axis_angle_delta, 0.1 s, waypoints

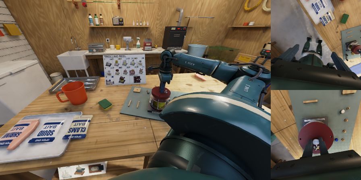R 287 -527 165, -1 0 -100, 62 -78 -1, 21. L 352 19 513, 0 0 -100, 0 -100 0, 110. Base. Head -47 35. Camera 89 -65 493, 55 -60 -57, -74 -68 0

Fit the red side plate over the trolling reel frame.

right position: 0.0 0.0 -0.7; rotation: 0.44 -0.89 0.10 0.5; gripper: 0.0
left position: 0.0 0.0 0.0
base: 0.0 0.0 0.0
head: 0.3 -0.1
